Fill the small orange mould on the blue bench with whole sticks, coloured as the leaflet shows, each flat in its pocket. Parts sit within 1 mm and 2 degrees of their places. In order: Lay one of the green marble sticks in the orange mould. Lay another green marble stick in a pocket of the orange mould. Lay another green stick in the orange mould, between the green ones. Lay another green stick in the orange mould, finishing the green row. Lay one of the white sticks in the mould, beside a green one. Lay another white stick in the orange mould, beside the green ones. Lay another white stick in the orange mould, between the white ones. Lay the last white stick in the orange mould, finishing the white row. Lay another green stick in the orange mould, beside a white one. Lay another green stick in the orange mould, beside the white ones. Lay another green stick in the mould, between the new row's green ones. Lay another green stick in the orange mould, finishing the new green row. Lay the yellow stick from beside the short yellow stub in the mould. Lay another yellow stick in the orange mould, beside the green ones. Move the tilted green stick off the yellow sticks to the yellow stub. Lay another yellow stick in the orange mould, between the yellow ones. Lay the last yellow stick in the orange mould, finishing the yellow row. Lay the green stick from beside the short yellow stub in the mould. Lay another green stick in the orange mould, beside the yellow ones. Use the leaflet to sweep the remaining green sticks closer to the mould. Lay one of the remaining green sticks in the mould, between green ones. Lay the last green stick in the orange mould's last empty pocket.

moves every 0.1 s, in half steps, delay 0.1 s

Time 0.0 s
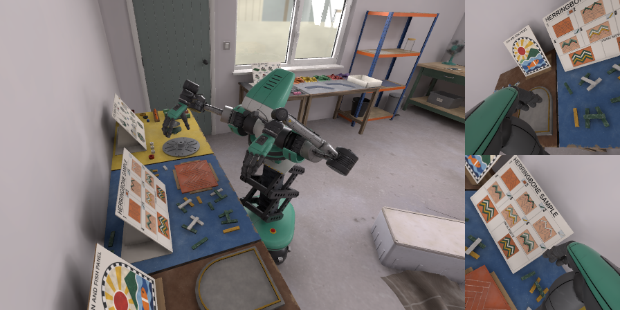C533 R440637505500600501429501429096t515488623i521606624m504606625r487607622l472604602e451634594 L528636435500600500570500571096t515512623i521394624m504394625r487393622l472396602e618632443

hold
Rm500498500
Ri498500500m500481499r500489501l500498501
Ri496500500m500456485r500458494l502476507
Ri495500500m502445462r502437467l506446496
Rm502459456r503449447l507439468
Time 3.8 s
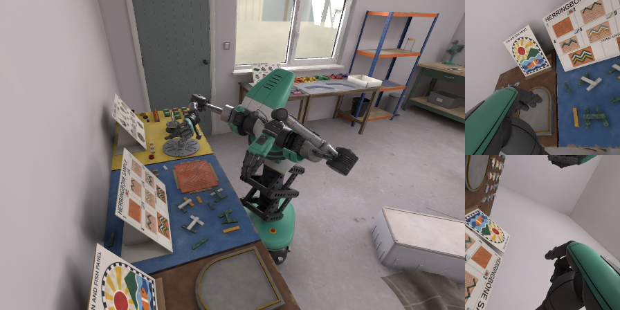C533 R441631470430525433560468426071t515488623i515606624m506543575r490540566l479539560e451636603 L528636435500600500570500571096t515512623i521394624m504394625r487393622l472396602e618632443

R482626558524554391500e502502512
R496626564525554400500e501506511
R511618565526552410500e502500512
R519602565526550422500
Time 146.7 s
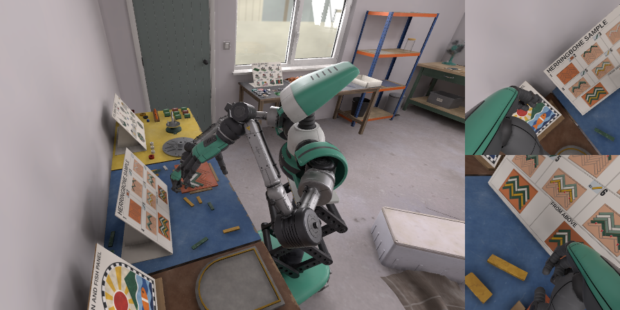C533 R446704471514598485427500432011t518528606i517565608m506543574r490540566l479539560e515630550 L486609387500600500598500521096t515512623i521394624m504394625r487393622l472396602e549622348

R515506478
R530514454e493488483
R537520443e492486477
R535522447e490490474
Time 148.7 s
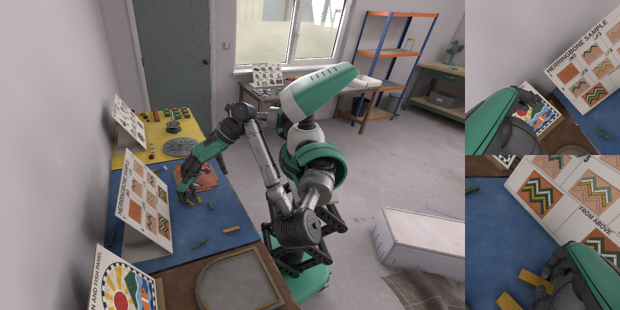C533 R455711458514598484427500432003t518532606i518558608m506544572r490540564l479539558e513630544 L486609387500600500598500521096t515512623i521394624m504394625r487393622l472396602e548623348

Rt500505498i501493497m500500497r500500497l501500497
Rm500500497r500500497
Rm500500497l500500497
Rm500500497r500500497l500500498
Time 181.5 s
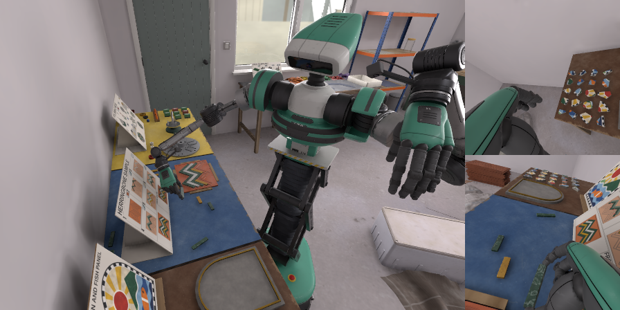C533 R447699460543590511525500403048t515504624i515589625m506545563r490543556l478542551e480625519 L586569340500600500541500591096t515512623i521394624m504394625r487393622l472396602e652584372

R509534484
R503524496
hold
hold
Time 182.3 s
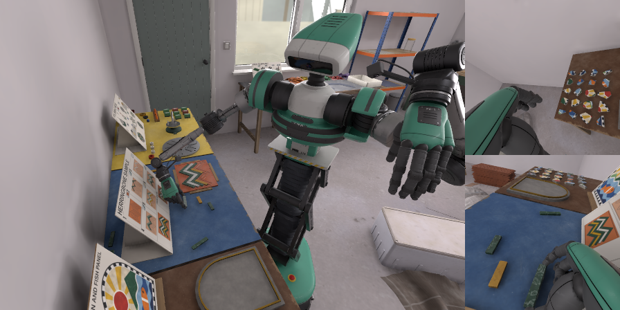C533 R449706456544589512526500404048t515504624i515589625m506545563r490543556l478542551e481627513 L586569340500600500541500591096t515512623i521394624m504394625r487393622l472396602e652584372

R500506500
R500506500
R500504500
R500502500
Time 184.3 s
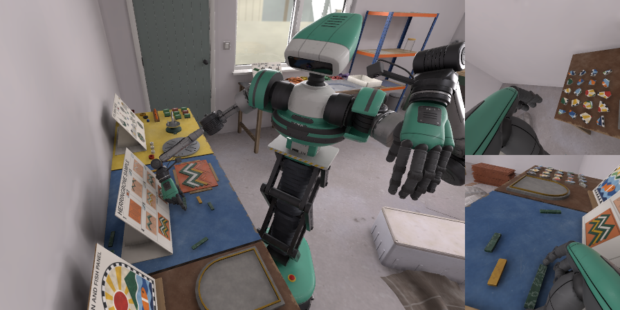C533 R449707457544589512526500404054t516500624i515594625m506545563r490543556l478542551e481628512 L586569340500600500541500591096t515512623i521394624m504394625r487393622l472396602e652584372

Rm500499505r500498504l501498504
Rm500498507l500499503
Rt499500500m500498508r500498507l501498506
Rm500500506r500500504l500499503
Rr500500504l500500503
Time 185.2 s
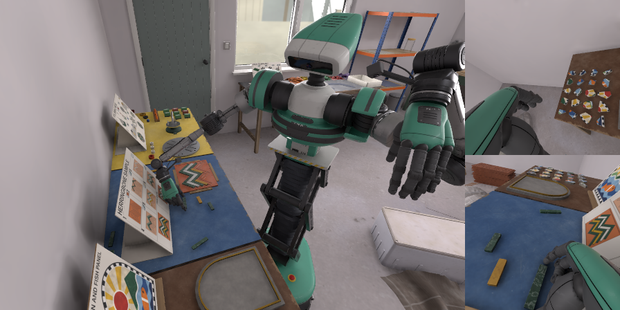C533 R449707456544589512526500404056t515498624i515595625m506544574r490541564l478539558e481628512 L586569340500600500541500591096t515512623i521394624m504394625r487393622l472396602e652584372

R500464500r500499501
R501458502
R500468500r500500501l500500501
hold
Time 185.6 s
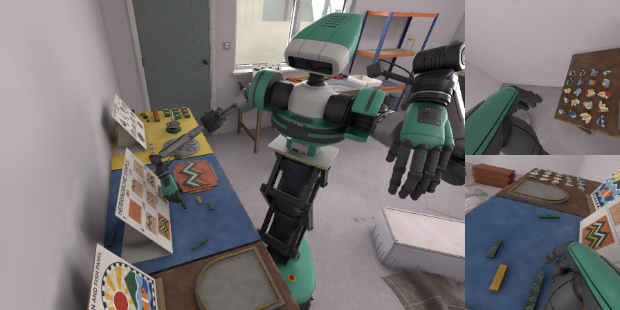C533 R449701456544589512526500404056t515498624i515595625m506544574r490540565l479539559e480626517 L586569340500600500541500591096t515512623i521394624m504394625r487393622l472396602e652584372

Rm500500501
R500500500
hold
hold
Re511514494
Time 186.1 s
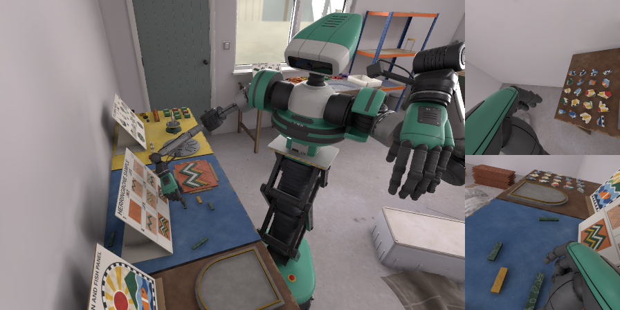C533 R449699456544589512526500404056t515498624i515595625m506544575r490540566l478539560e480626518 L586569340500600500541500591096t515512623i521394624m504394625r487393622l472396602e652584372

Re516524491
Re518524490
R501492502500502500500t500505500i500495500
R497468506500506500500t500509496i500489491e506504524
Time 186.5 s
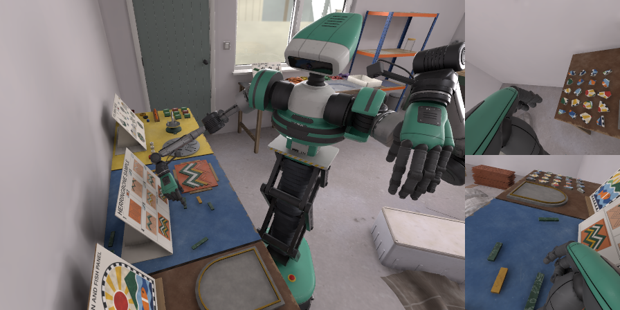C533 R449699456544589512526500403056t515498624i515595625m506544575r490540566l478539560e483629517 L586569340500600500541500591096t515512623i521394624m504394625r487393622l472396602e652584372

R490456515500518500500t500512489i500487487
R482464533501540502500t501513484i501489484
R473480547501558502500t501509486i502490490
R470496553498566501500t502511492i502490495
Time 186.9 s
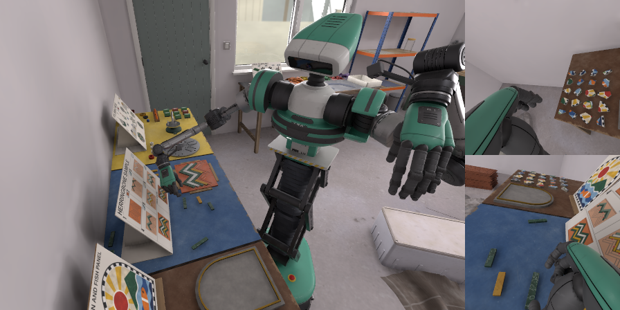C533 R447692461544590504507501400032t516514611i516578610m506544575r490540566l478539560e485629527 L586569340500600500541500591096t515512623i521394624m504394625r487393622l472396602e652584372

R471504550498568501500t501510497i501490499
R471508550501568502500t501511499i500495500
R472508549501566502500i500495500
R473508551501566502500t499496500i500499499m500500499
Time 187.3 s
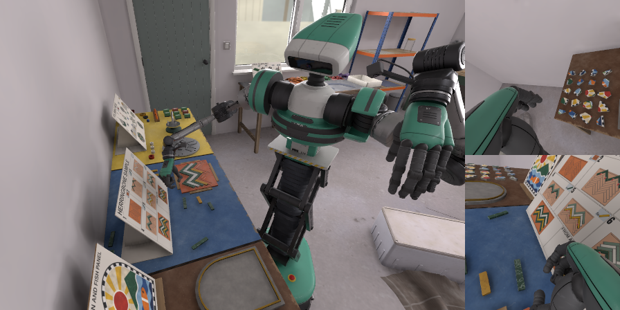C533 R439693471539590480454500411013t517527606i517568608m506544575r490540566l478539560e495626548 L586569340500600500541500591096t515512623i521394624m504394625r487393622l472396602e652584372

R473508551501566502500t499495500i500499500m500500499
R472508549501566502500t501500500i500498500m500499500
R474510548501566502500t501503500m500500501e532476542
R474510548503566501500t501504500e525472537
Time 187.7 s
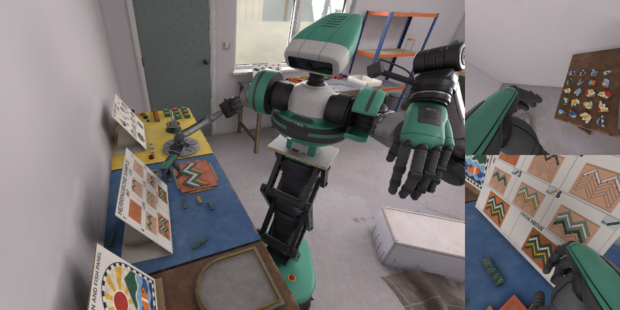C533 R434694480527591467422500437015t517525606i517566608m506543574r490540566l478539560e503624556 L586569340500600500541500591096t515512623i521394624m504394625r487393622l472396602e652584372

R475508546503564501500t499501500i500498500e531488527
R476508543500566500500t500503499i501496499m500500498r500500498l501500498e549526510
R475508546501566502500t500502500i500500501m500500499r501500500l501500500e568562488
R473508547503568501500i500501500e577584465
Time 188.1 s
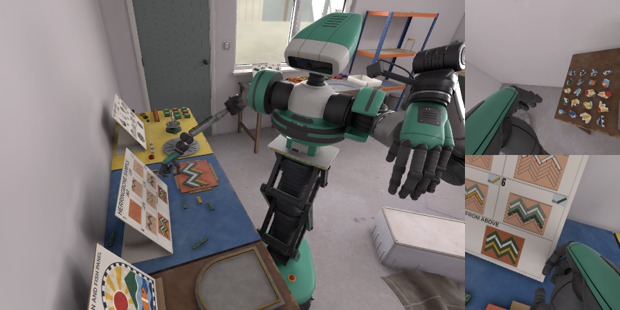C533 R428696489509591459402500479010t517528606i518563607m506543574r490540565l479539559e510622561 L586569340500600500541500591096t515512623i521394624m504394625r487393622l472396602e652584372

R475508546504568500500m500500501r500500501l500500501
R474512544504568498500
R473512542504568498500
R475512541504568498500
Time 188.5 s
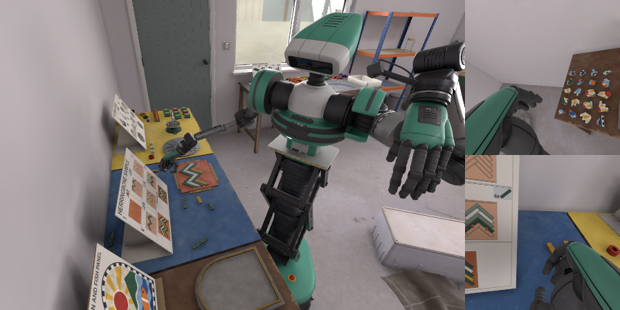C533 R421698500488592462405500531010t517529606i518565608m506543574r490540566l479539560e526642549 L586569340500600500541500591096t515512623i521394624m504394625r487393622l472396602e652584372

R475512541504568498500e511550424
R474512539503568496500
R475512537503564496500
R480512529503554496500
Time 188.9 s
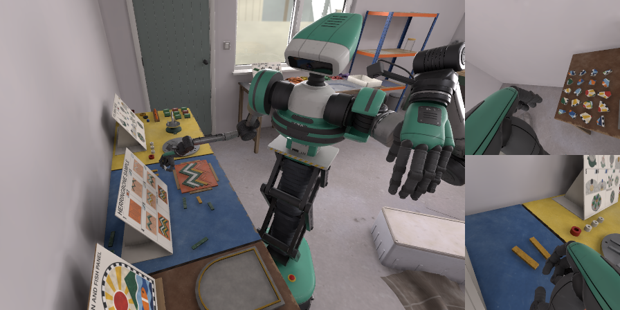C533 R415699508474592470426501567010t517529606i518565608m506543574r490540566l479539560e527649538 L586569340500600500541500591096t515512623i521394624m504394625r487393622l472396602e652584372

R485514522504542498500
R489516513504528498500
R494516506502516499500
hold
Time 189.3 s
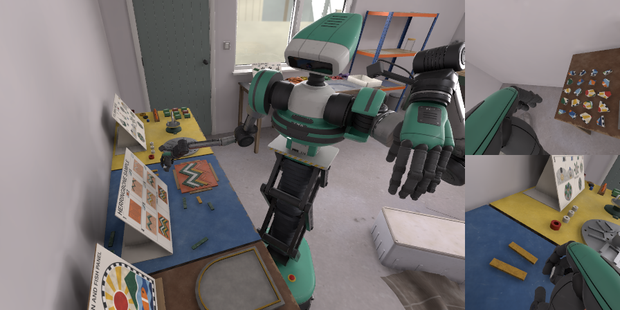C533 R412702513468593480446500584010t517529606i518565608m506543574r490540566l479539560e523652527 L586569340500600500541500591096t515512623i521394624m504394625r487393622l472396602e652584372

hold
hold
R470508487
R439518476
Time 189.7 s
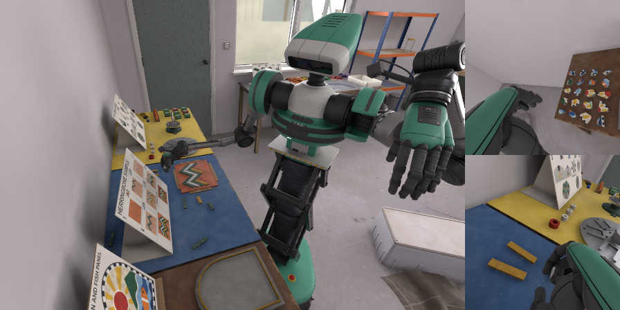C533 R410703512468593480447500585010t517529606i518565608m506543574r490540566l479539560e521652525 L586569340500600500541500591096t515512623i521394624m504394625r487393622l472396602e652584372

R426522472
R435524474
R455522481
R478520489500500500500
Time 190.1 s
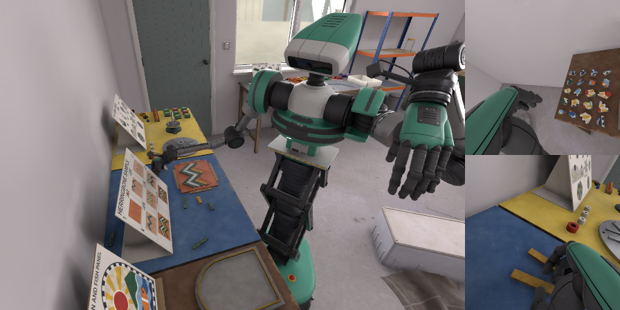C533 R397708507468593480447500585010t517529606i518565608m506543574r490540566l479539560e507649517 L585569340500600500541500591096t515512623i521394624m504394625r487393622l472396602e652584372

R492516498
R497512499
hold
hold
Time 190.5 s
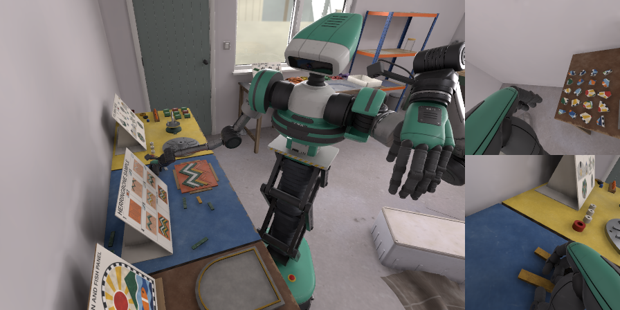C533 R396711507468593480447500585010t517529606i518565608m506543574r490540566l479539560e505648516 L586569340500600500541500591096t515512623i521394624m504394625r487393622l472396602e652584372

hold
hold
Rt500503500i500497500
Rt500505500i500495500
hold
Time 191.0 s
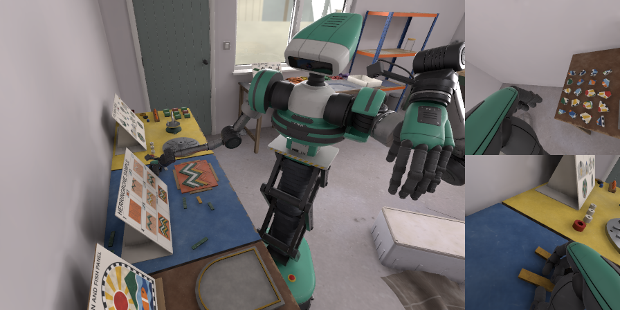C533 R396711507468593480447500585008t517530606i518564608m506543574r490540566l479539560e506648516 L586569340500600500541500591096t515512623i521394624m504394625r487393622l472396602e652584372

R500498500i501495500
Rt500502500i501495500
Rt500498500i500499500
Rt500500498i500498498m500500499r500500499l500500499
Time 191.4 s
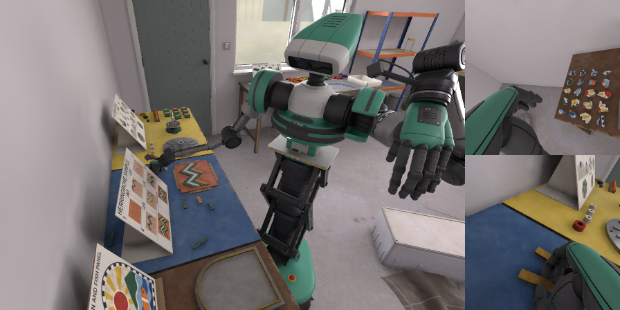C533 R396711507468593480447500585003t517533607i518559609m506543574r490540566l479539560e506648516 L586569340500600500541500591096t515512623i521394624m504394625r487393622l472396602e652584372

Rt500502498i500498498m500500497r500500497l500500497
hold
Rt501504499i501496499m500500497r500500497l501500497
Rt501504498i501494498m500500497r500500497l501501498
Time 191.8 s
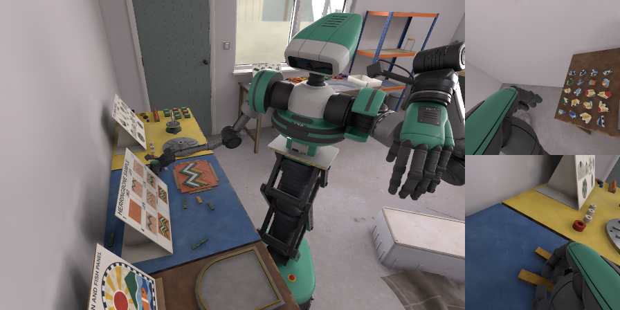C533 R396711507468593480447500585003t517533606i518559608m506543571r490540563l479539557e506648516 L586569340500600500541500591096t515512623i521394624m504394625r487393622l472396602e652584372

Ri501495498m500500497l501501498
Rt500502499i500497499m500500497r500500497l500500498
Rm500500497r500501498l500500498
Rm500501499
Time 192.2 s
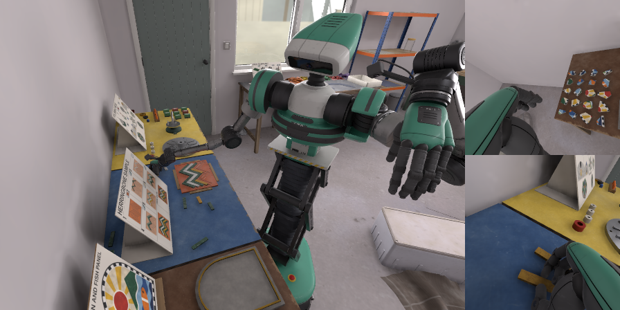C533 R396711507468593480447500585003t517533606i518559608m507544567r490541560l479540554e506648516 L586569340500600500541500591096t515512623i521394624m504394625r487393622l472396602e652584372

hold
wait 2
R500494500
R503486501e501500511
R507468501500498500500
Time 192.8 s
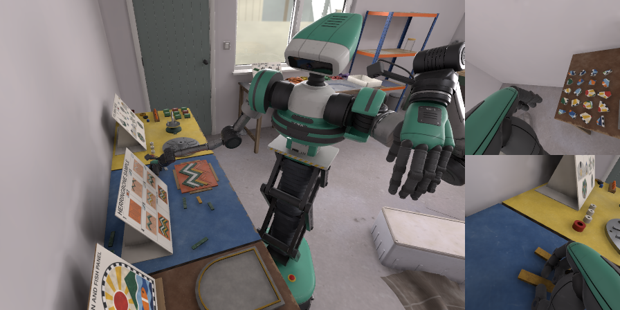C533 R396710507468593480447500585003t518533606i518559608m506544567r490541559l479540553e506648516 L586569340500600500541500591096t515512623i521394624m504394625r487393622l472396602e652584372

R522456502502496499500
R557456500503488501500
R595466503505478502500i501496498l500500501
R617478504507474501500t500503499
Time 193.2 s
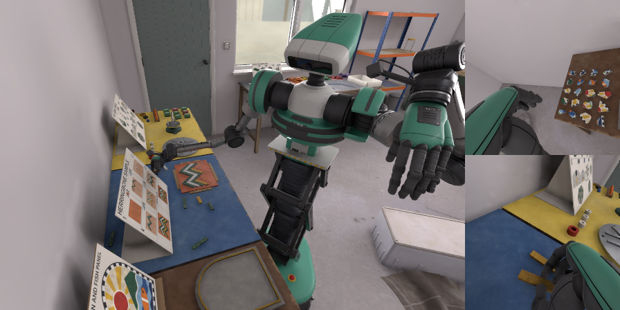C533 R404702507469593480442499582003t518533606i518559608m506544567r490541559l479540553e518651524 L585569340500600500541500591096t515512623i521394624m504394625r487393622l472396602e652584372

R621486504507472501500t500503498i501495497m500500499r500501499l500501499e612500571
R621492504505472502500t500504498m500500498r500501498e605482579
R620494503505472502500i501494497m500500497l500501498e596464591
R620496503505472502500t500505497r499501498l500501498e582444599
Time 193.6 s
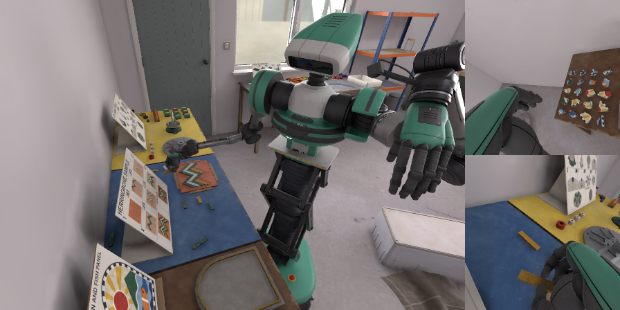C533 R429699508472594479428494569003t518533607i518559608m507544566r490542558l478541553e540649540 L586569340500600500541500591096t515512623i521394624m504394625r487393622l472396602e652584372

R622498502505470502500m500501498e575432596
R622498502506470503500e569420588
R619502501506472503500e560416576
R603508501505476502500e543426558
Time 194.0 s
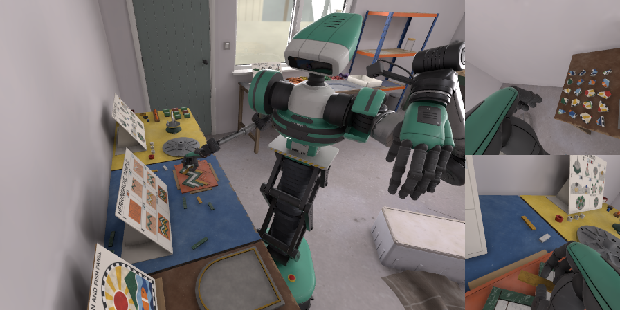C533 R450699508474594478417490555004t517533607i518559608m506545563r490543557l478542551e551638555 L586569340500600500541500591096t515512623i521394624m504394625r487393622l472396602e652584372

R581518501503482501500e534448534
R546526500500488500500e514472517
R521528500t501504498i501495497r500501499e500492504
R504520500t500502499i500496498e496502500
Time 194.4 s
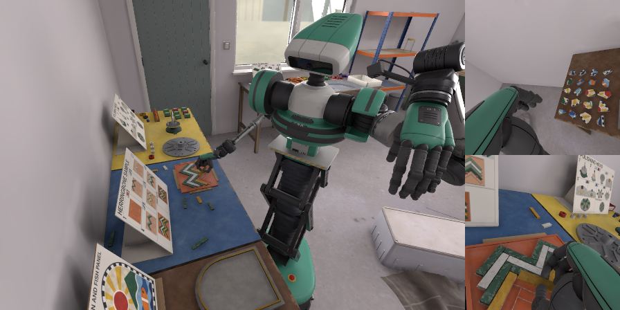C533 R467701508476594478411487543004t517533607i518559608m506545563r490543557l478542551e558627563 L586569340500600500541500591096t515512623i521394624m504394625r487393622l472396602e652584372

Rm500499502r500499501l501499501e497502499
Ri501497499m500499503r500499503l501499502
Rm500499503r500499503l501499503
hold
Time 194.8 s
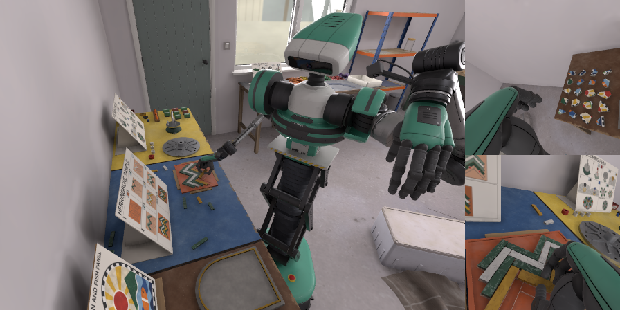C533 R468704508476594477410488542003t518533607i518558608m506544565r490542558l479541553e558627563 L586569340500600500541500591096t515512623i521394624m504394625r487393622l472396602e652584372

R493508504498498496500
R485514506494494494500
R485514506494496494500
R489510506496498497500i500497498m500500501r500500501
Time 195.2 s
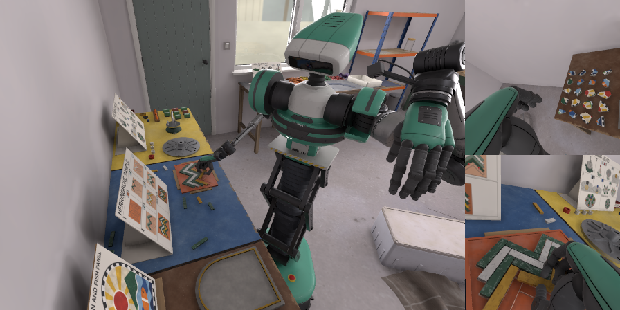C533 R466706509479594474409491540003t517533607i519558608m506544566r490542559l479541554e554626564 L586569340500600500541500591096t515512623i521394624m504394625r487393622l472396602e652584372

R495508503
R496508500
R499506498498500501500
R500504496
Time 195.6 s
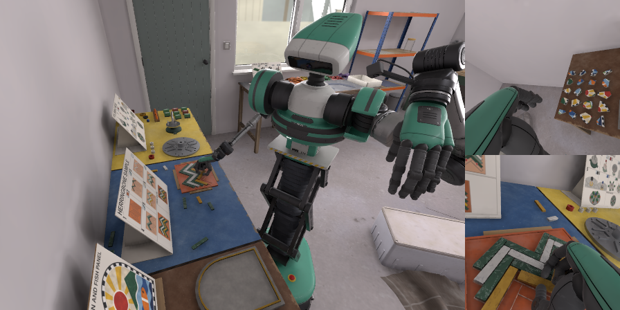C533 R465708509480594473409492540003t517533607i518558608m506544567r490542560l479541554e554627564 L586569340500600500541500591096t515512623i521394624m504394625r487393622l472396602e652584372

R502504495496500502500
R502502495496500502500
R503500496496500502500
hold
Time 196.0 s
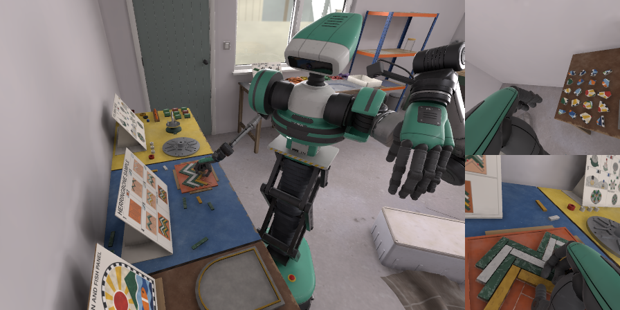C533 R465709508479593471409492541003t518533607i518558608m506544567r490542560l479541554e555628563 L586569340500600500541500591096t515512623i521394624m504394625r487393622l472396602e652584372

hold
hold
Rt500501499i500499499
Rt500499500i500499500
R500500500i500501500
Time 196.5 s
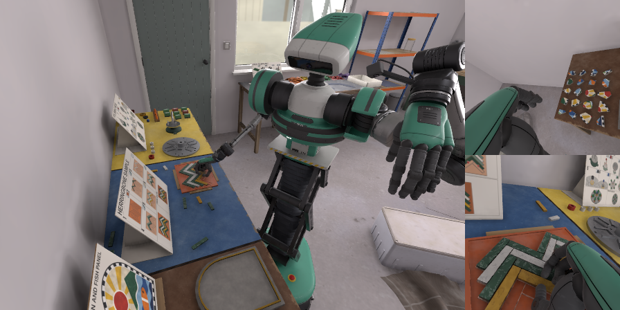C533 R465709508479593471409492541003t518533607i518559608m506544567r490542560l479541554e555628563 L586569340500600500541500591096t515512623i521394624m504394625r487393622l472396602e652584372

Rt500498500i500502500
Rt500497500i500503500
Rt500497500i500503500
Ri499505500m500500503r500500502l500500502
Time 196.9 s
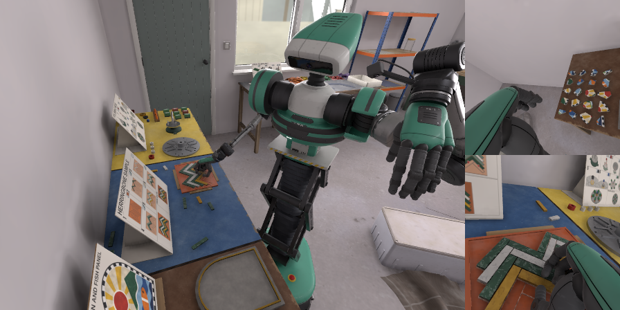C533 R465709508479593471409492541007t518530607i518561608m506544567r490542560l479541554e555628563 L586569340500600500541500591096t515512623i521394624m504394625r487393622l472396602e652584372

Rm500499505r500498503
Rm500499505r500498503l500500503
Rm500500504r500499503
hold
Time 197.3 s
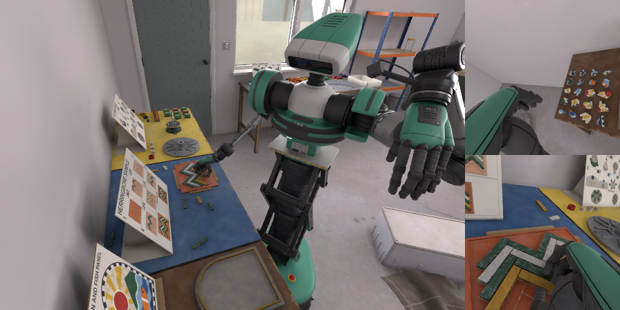C533 R465709508479593471409492541010t518529607i517566608m506543573r490540564l478541557e555628563 L586569340500600500541500591096t515512623i521394624m504394625r487393622l472396602e652584372

Rr500500502l500499501
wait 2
R494478501500502500500l501500501
R481458503502508499500e483488514
R444456510503522496500l501500501e455508504
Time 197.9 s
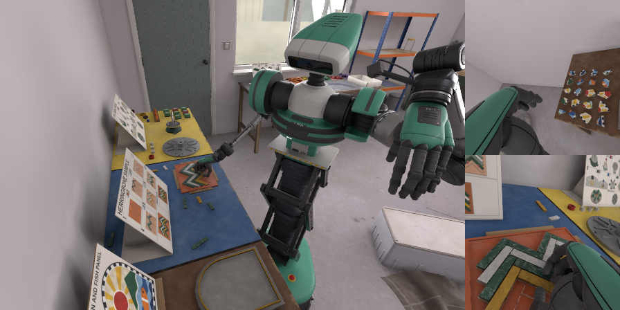C533 R465707508478593471409492541011t518529607i517566608m507544574r490540566l478540559e555627563 L586569340500600500541500591096t515512623i521394624m504394625r487393622l472396602e652584372

R407468517503536494500l500499501e429538482
R384484521504544491500e413558461
R379494521506548490500e402562446
R380498522503548489500e396556436
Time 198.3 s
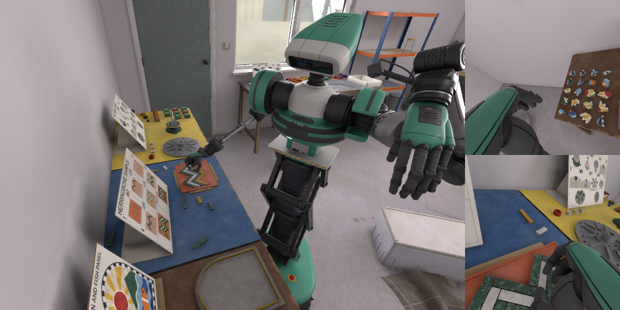C533 R449701512476595478420494560011t518529607i517566608m507544574r490540566l479539560e543633561 L586569340499600500541500591096t515512623i521394624m504394625r487393622l472396602e652584372

R380498522503548489500e393544429
R380500522503548489500e386532421
R382502522502546492500e385516415
R399504519502540492500e398504422
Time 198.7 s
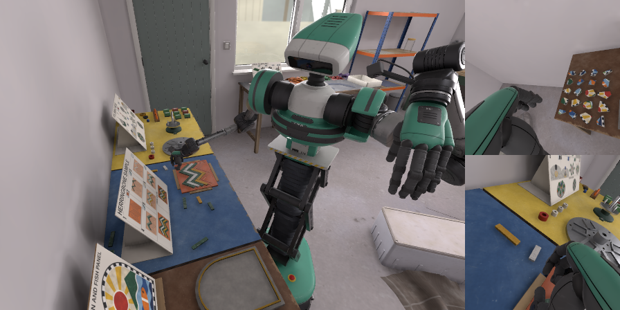C533 R424701516478597487444498583011t518529607i517566608m507544574r490540566l479539560e521642546 L586569340500600500541500591096t515512623i521394624m504394625r487393622l472396602e652584372

R417504516501532493500e415492433
R445510512500522496500
R469512506502512499500
R489510504
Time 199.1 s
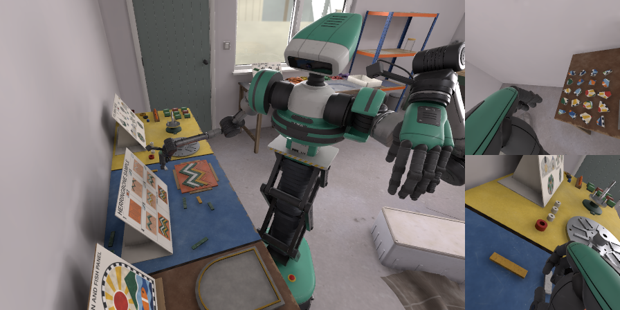C533 R406702520481598492465501594011t518529607i517566608m507544574r490540566l479539560e503642532 L585569340500600500541500591096t515512623i521394624m504394625r487393622l472396602e652584372

R496502502501502502500
hold
R500500500500500500500
R496502497
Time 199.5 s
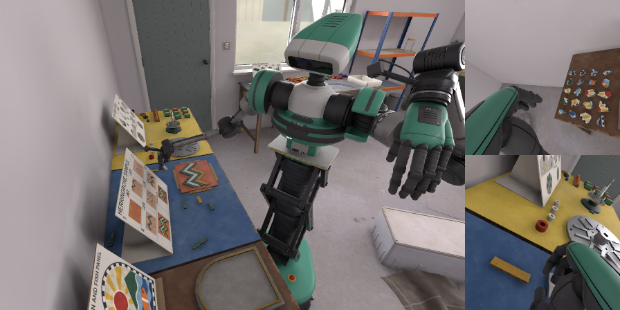C533 R405703521480598493468500595011t518529607i517566608m507544574r490540566l479539560e501642530 L586569340500600500541500591096t515512623i521394624m504394625r487393622l472396602e652584372

R475508496
R451514490
R440518490
R444522490
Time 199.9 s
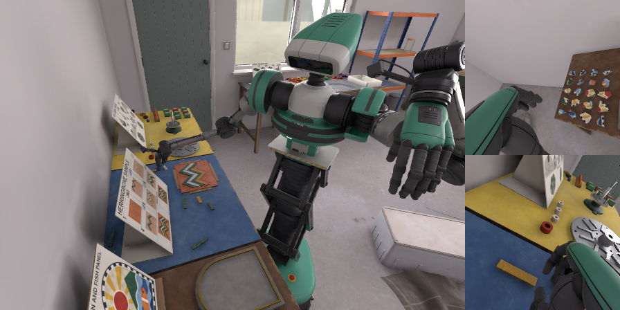C533 R400705520481598493467500595011t518529607i517566608m507544574r490540566l479539560e497640526 L586569340500600500541500591096t515512623i521394624m504394625r487393622l472396602e652584372

R462522493
R482518496
R496514500
R500510500
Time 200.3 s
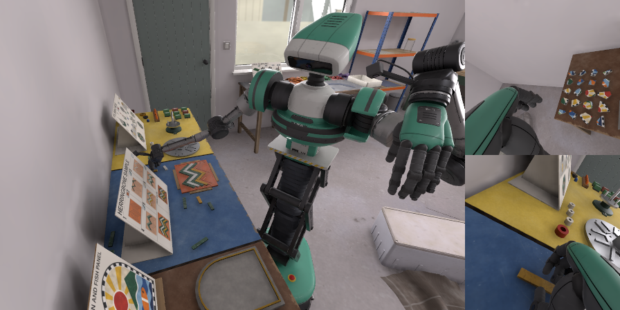C533 R391710518481598493467500595011t518529607i517566608m507544574r490540566l479539560e488636516 L585569340500600500541500591096t515512623i521394624m504394625r487393622l472396602e652584372

hold
hold
R500500500
hold
